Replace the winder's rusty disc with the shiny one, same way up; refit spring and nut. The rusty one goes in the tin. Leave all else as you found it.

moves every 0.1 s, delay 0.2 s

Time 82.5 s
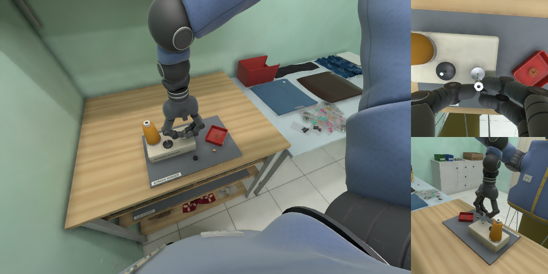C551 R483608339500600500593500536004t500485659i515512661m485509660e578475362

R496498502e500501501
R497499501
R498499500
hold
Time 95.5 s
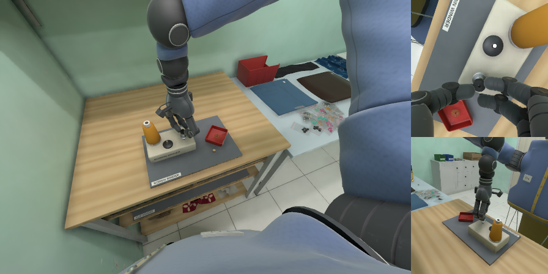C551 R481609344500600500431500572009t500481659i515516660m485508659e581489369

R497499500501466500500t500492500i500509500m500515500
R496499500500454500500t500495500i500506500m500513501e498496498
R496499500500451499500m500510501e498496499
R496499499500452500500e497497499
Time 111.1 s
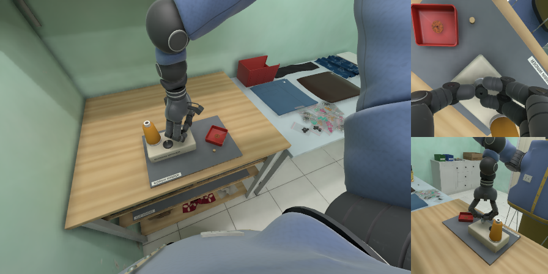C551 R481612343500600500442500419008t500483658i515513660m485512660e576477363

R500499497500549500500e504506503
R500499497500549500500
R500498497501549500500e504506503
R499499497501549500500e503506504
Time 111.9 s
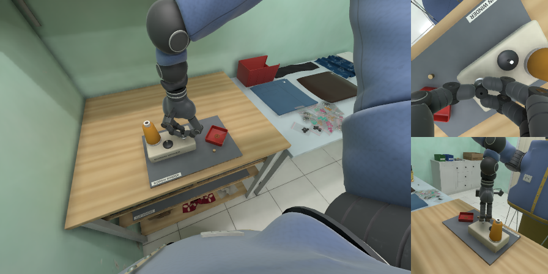C551 R481612342500600500417500556007t500483658i515513660m485512660e577480365

R499499497500512500500t500504499
R499499498500504500500t500501499i500499499m500500499
Rt500495501i500506500m500507500
Rt500491502i500510500m500511500
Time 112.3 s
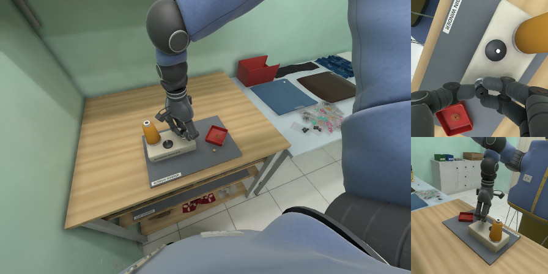C551 R481612342500600500430500572008t500483658i515514660m485513660e577481366

R499499498500496500500t500490502i500510500m500512501
R499499499500479500500t500494500m500509501
R500499500500461500500t500498499m500503500e501497498
R500498500500452500500
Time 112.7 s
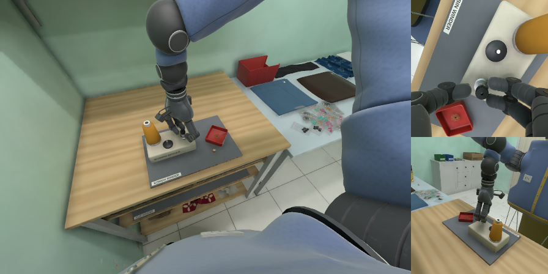C551 R481612342500600500417500556029t500474659i515524660m485525660e577481366

R500498500501452500500m500499500
R500499500501453499500e500497498
R500499501500452499500
R499499501500451499500e500495497
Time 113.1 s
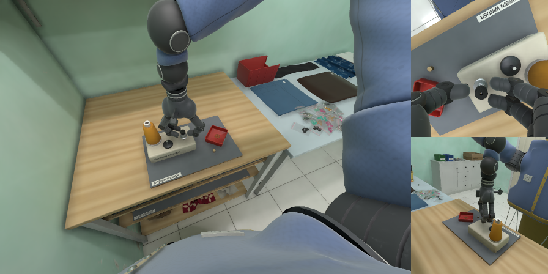C551 R481612342500600500400500498029t500474658i515525660m485525660e577479365

R499499501500452500500
R498498500500452500500e500495498
R498499500500452500500
R498499500501452500500e499496498
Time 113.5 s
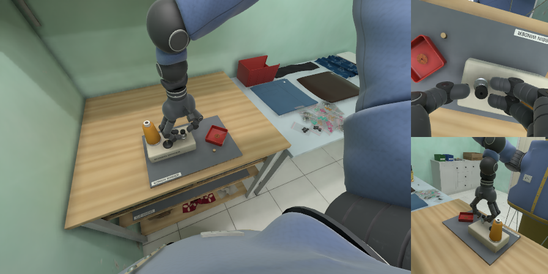C551 R481611343500600500426500433029t500474658i515525660m485525660e576477364

R499499499501452500500
R498498499500452500500e499495497
R498499499500452500500
R498499499501452500500e498495497
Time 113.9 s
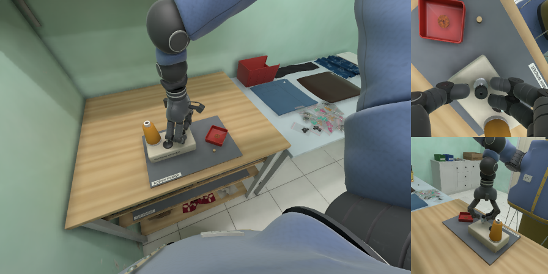C551 R480612343500600500486500401029t500474658i515525660m485525660e575475362

R499499499501451499500
R498499498500451499500e498496498
R498499498500451500500
R498499498500450500500e500495497
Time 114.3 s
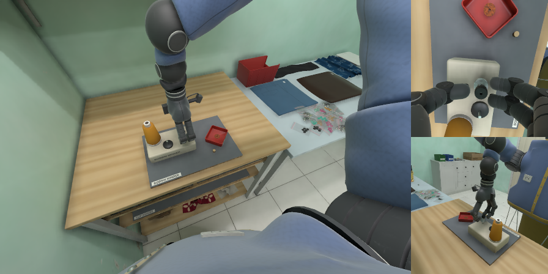C551 R480612343500600500562500421029t500474658i515525660m485525660e574472361

R499498498500450500500
R499498498500450500500e498494496
R499499498500450500500
R500499498501450500500
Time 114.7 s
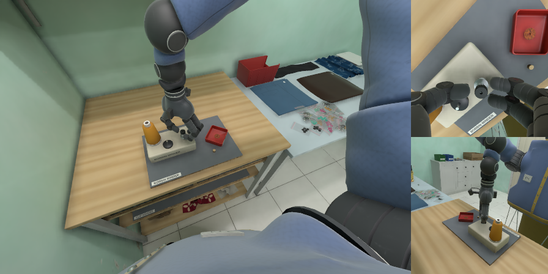C551 R480612343500600500597500474029t500474658i515525660m485525660e573470359

R500499498501450500500e499496496
R500499498500449500500
R499499497500450499500e498495497
R500499498500451499500
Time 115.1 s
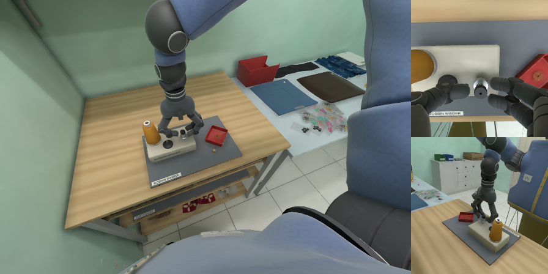C551 R480612342500600500584500554029t500474658i515525660m485525660e572467358

R500499498500452500500t500502500i500499500m500498500e500495496
R501499499500452500500t500501500m500499500
R501498499500452500500t500503499i500498499m500498499
R501499499500451500500t500503500i500496500m500497500e500496497
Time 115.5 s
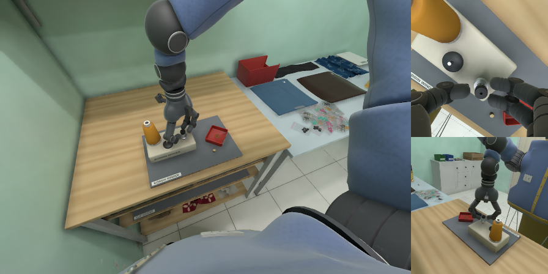C551 R480611342500600500529500596027t500475658i515524660m485523660e571465356

R501499499500452500500t500501500i500499500m500499500
R500499499501454500500t500501501i500499501m500498501
R500499499501470500500t500499500m500499500
R500499499500488500500t500502499i500498499m500498499
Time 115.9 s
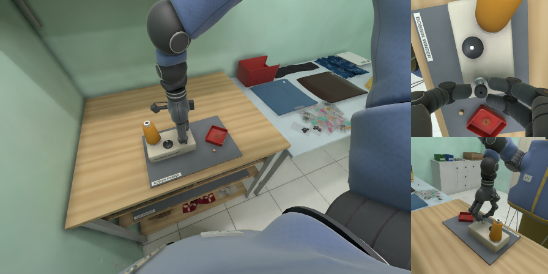C551 R481612342500600500463500593023t500477659i515522660m485521660e570463355

Rt500500499i500499500m500499500
Rt500502499i500498499m500498499
Rt500500501i500500501m500499500
Rt500501501i500498500m500498500
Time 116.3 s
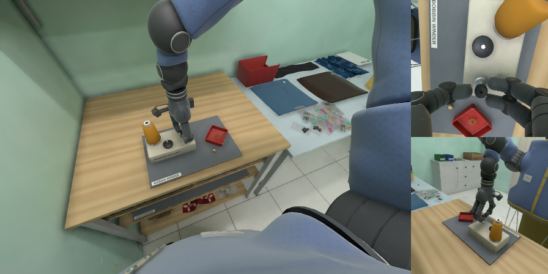C551 R481612342500600500459500591020t500478658i515521660m485520659e571463355

R499499498500502499500t500504501i500496501m500496501
Rt500505500i500495500
R499499499500502500500i500495500m500495500
R499499499500503500500t500504500i500495500m500495500e501499499
R499499499500505500500t500500501i500495500m500495500
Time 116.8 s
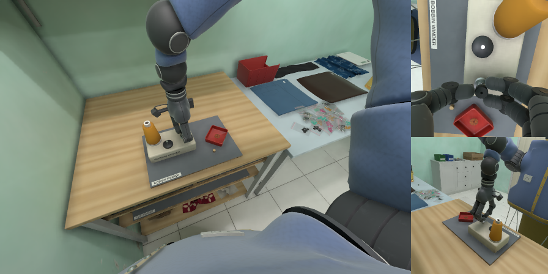C551 R481612342500600500461500592012t500482659i515516660m485516660e570463355

R499499499501520500500t500498500i500500499m500498500
R499499499501537500500t500500499i500499499m500499499
R498499498500547500500t500503497i500498498m500498498e503507505
R498499498500549500500t500505497i500496498m500497497
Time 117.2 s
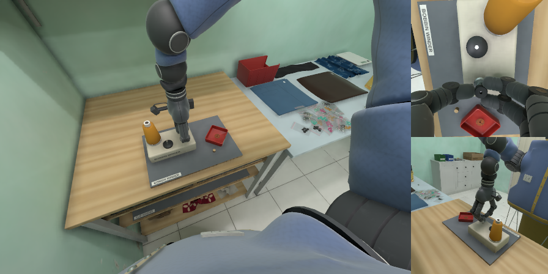C551 R481612342500600500498500600010t500482659i515514660m485513660e570464355

R498499499500550500500t500504498e503506505
R498498499500550501500t500504499m500496499
R498498499500550501500m500496499e504506504
R498499500500550500500i500496499
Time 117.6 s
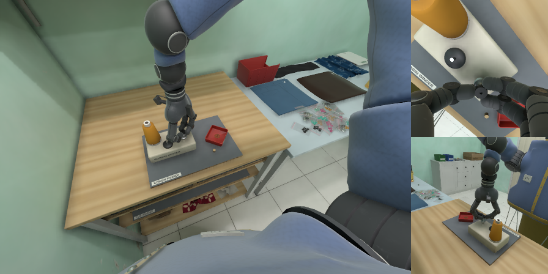C551 R480612342500600500558500582008t500483658i515513659m485513660e571466357

R498499500500549500500t500504498
R498499500500549500500e503507504
R499498500500550500500
R499498500500550500500
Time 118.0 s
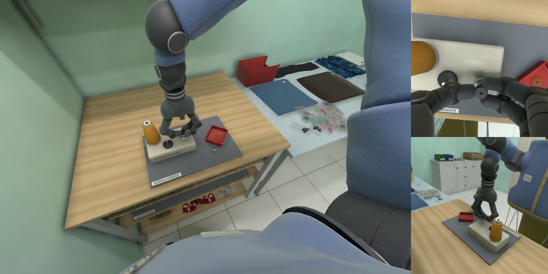C551 R480612342500600500597500523007t500484658i515513660m485512660e572468359

R499499500500550500500e504507505
R500499500500549500500
R500499500500550500500e503506503
R500499500500549500500
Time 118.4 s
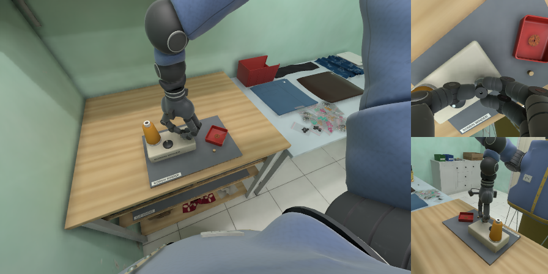C551 R480612343500600500583500444007t500483658i515513660m485512660e573471360

R501498500500549500500
R501499500500550500500e505508504
R501499499500550500500
R501499499500549500500e503505502
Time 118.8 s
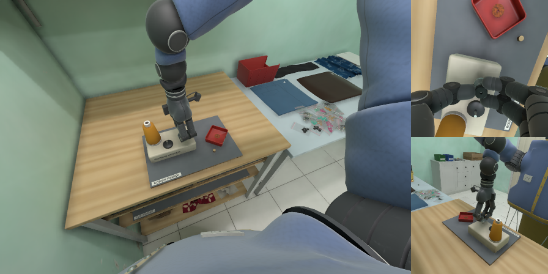C551 R480612343500600500533500406007t500483658i515513660m485512660e575474362

R501499499500549500500
R501499498500549500500
R501499498500550500500e504507504
R501499498500550500500
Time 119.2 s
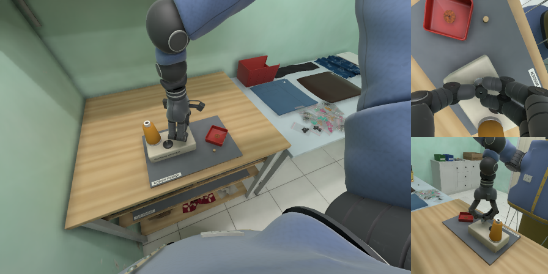C551 R481612343500600500463500407007t500483658i515513660m485512660e576476363

R501499497500550500500e503506503
R501499497500549500500
R500499497500550500500e503506503
R500499497500549500500
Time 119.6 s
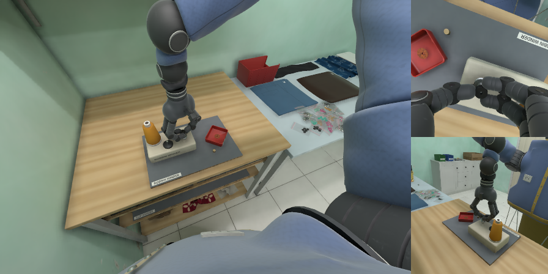C551 R481612343500600500407500464007t500483658i515513660m485512660e577478364

R500499496500549500500e503506503
R500499496500549500500e503506503
R499499496500550500500e502506503
R499499496500549500500e502507503
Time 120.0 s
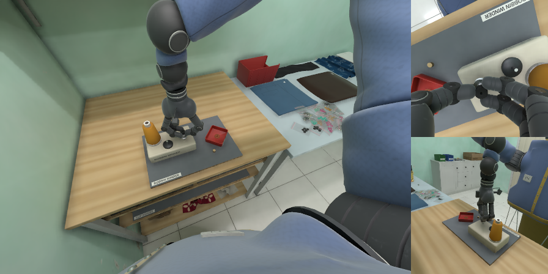C551 R481612342500600500404500527007t500484658i515513660m485512660e577480365

R499499496501536500500e502505503
R499499497501517500500i500496498e501503501
R499499497500505500500t500501499i500498499m500498499
R499499497500502500500t500499500i500501500m500501500
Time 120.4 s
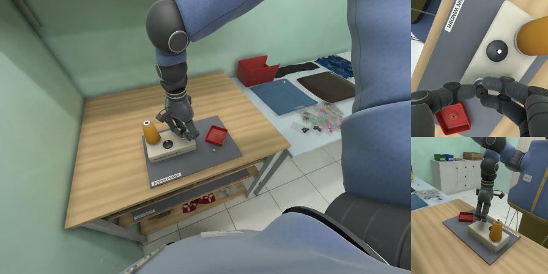C551 R481612342500600500430500571007t500484658i515513660m485513660e577481366

Rt500498500i500502500m500502500
R499499497500498500500t500497500i500503500m500503500
R499499498500484500500t500496500i500504500m500504500
R499499499500465500500t500491501i500510500m500511500e501498499
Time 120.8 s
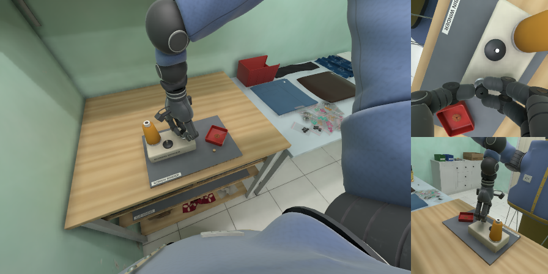C551 R481611342500600500430500572011t500482658i515515660m485515661e577481366

R500499500500454500500t500493500m500511499
R500499500500451499500t500496500i500506500m500507499e501496498
R500499500500452499500m500502500
R499498501501452500500m500499500e500496497
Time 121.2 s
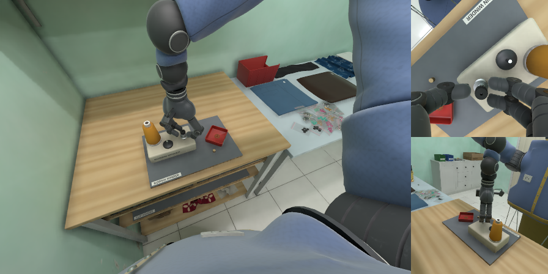C551 R481612342500600500402500521028t500474658i515524660m485525660e577480365

R499498501501452500500
R499499500500451500500e500496498
R499499500500452499500
R499499500500452500500e500496497
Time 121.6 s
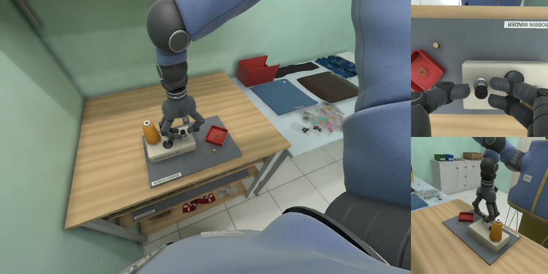C551 R481612343500600500412500452028t500474658i515524660m485525660e576478364

R498499500500452500500
R498499500500452500500
R498499500500452500500e498496497
R498499499501452500500
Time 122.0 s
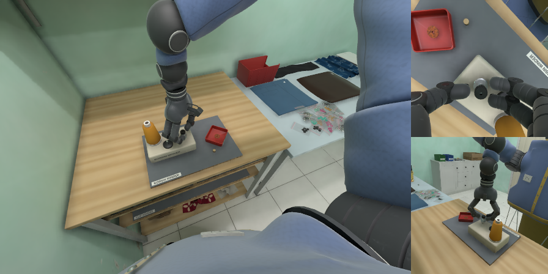C551 R481612343500600500465500406028t500474658i515524660m485525660e576476363

R498498499501452500500
R499499498500452499500e498497498
R499499499500452499500
R498499498500451500500e498495497
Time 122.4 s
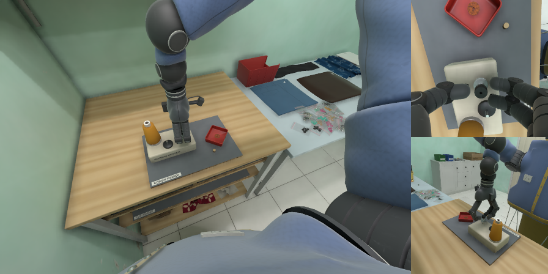C551 R480612343500600500533500406028t500474658i515524660m485525660e574473362

R498499498500450500500
R499499498500449500500e498495497
R499499498500450500500
R499498498500450500500e499495497
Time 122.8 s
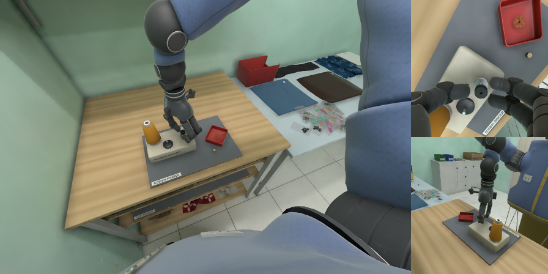C551 R480612343500600500588500452028t500474658i515524660m485525660e573471360

R499499498500450500500
R499499498501450500500e499495496
R500499497501450500500
R500498497500450500500e500495496
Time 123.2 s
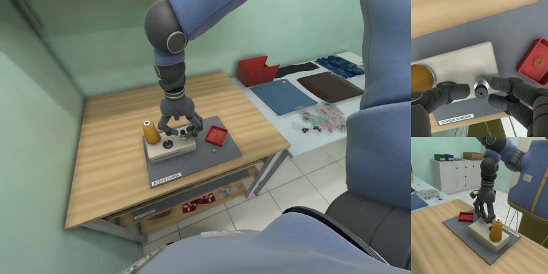C551 R480612342500600500595500532028t500474658i515524660m485525660e572468359

R500498498500450499500
R500499499500451499500
R500499498500451500500e501497497
R501499499500452500500t500502499i500498499m500498499
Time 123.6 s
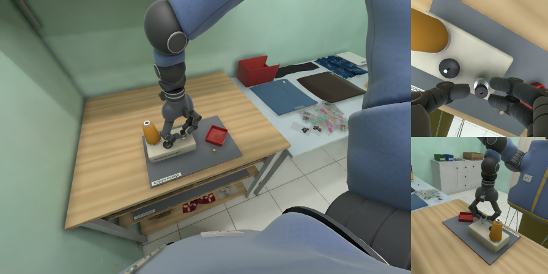C551 R480612342501600500557499582028t500474658i515524660m485525660e570466357

R501499499500452500500t500503500i500496500m500497500e501495496
R501499499500452500500t500501500i500499500m500499500
R501499499500453500500t500502499i500498499m500498499
R500499499500464500500t500499500i500499500m500500501e500497498
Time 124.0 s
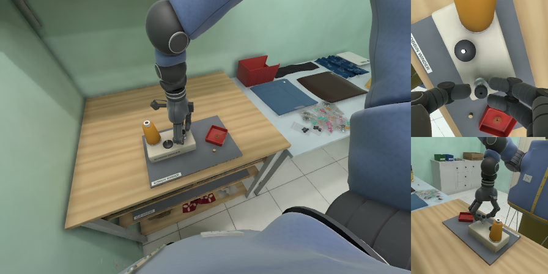C551 R481612342500600500490500600024t500476658i515522660m485523660e570463355

R500499499500483499500t500501500i500498500m500499500
R499499499500496499500t500501501m500498501
R500499499t500501500m500499500
Rt500499500i500500501
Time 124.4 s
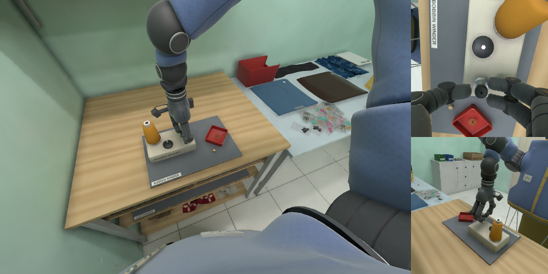C551 R481612342500600500458500591022t500477658i515521660m485522660e569462354

Rt500501500i500499500m500499500
R499499499501502500500t500504500i500495500m500495500
R499499499501503500500
R499499499500503500500t500504500i500495500m500495500
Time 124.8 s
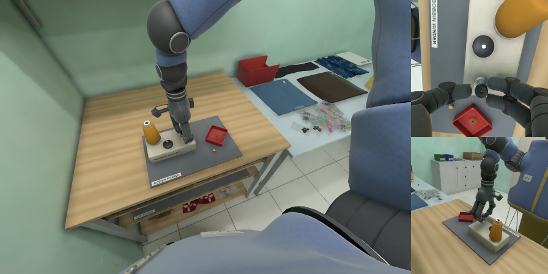C551 R481612342500600500460500591019t500478658i515519660m485520660e569462354

Rt500503500i500495500m500495500
R499499498500502500500t500503500i500500499m500495500
R499499498500503500500t500498500i500501500m500495500
R499499499500503500500m500495500
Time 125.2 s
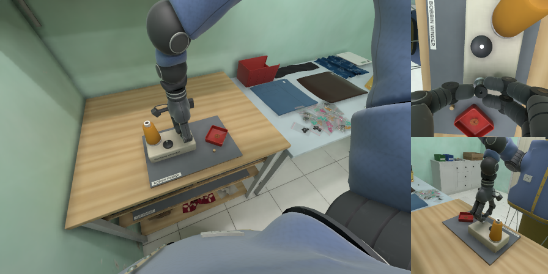C551 R481612342500600500463500593010t500482658i515515660m485514660e570462354

R499499499500514500500m500495500
R499499498500533500500t500501500m500498500
R498499498500545501500t500503499i500498499m500499498e504507504
R498499499500548501500t500505499i500497499m500498498
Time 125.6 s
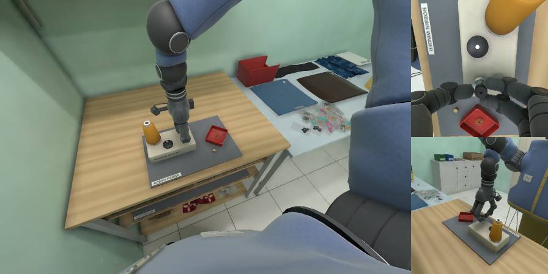C551 R481612342500600500486500599011t500480658i515516660m485511661e570464355

R498499499500549500500
R498499499500550500500t500503499e501506504
R497499499500550500500t500503499i500497499m500496499
R498498500500549500500m500496498
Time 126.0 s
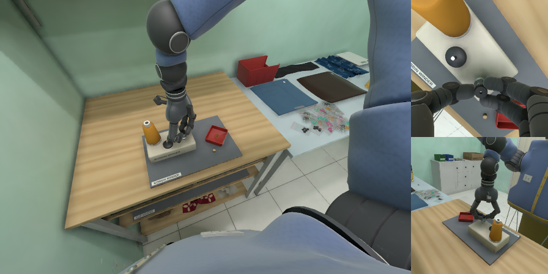C551 R480612342500600500555500584008t500482658i515515660m485511660e571466357

R498499500500549500500e503507505
R498499500500549500500t500503498
R498499500500549500500e502506504
R499499501500549500500
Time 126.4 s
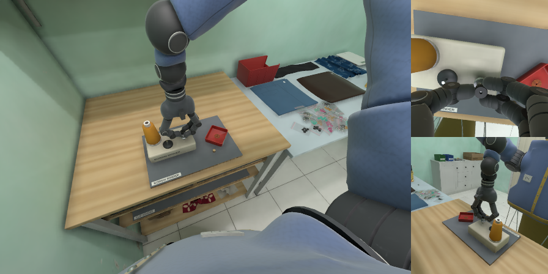C551 R480612342500600500596500526007t500483658i515514660m485511660e572468359

R499499501500549500500
R500499501500550500500e504507504
R500499501500550500500
R500498500500550500500e504506503
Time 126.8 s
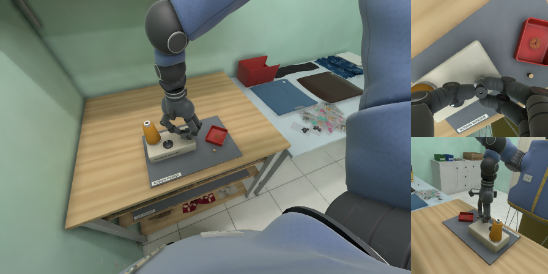C551 R480612343500600500586500448007t500483658i515514660m485511660e573471360

R501499500500550500500
R501499500500549500500e505507504
R501499500500549500500
R501499499500549500500e505507503
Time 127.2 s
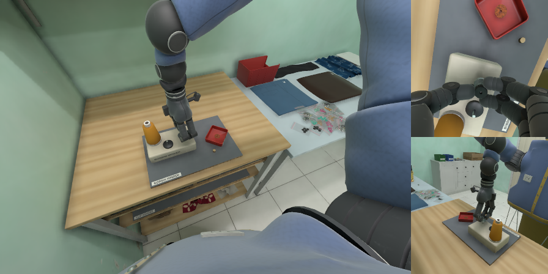C551 R480612343500600500538500407007t500483658i515514660m485511660e574473362

R501499499500550500500
R502499499500550500500e505507503
R502499498500549500500
R501498498500549500500e505506503
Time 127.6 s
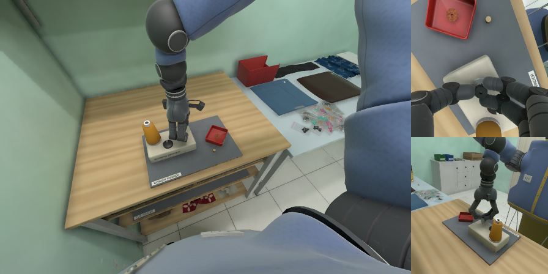C551 R480612343500600500467500406007t500483658i515514660m485511660e575475363

R501499498500550500500
R501499497500549500500e505506503
R501499497500550500500
R501499497500550500500e505506503
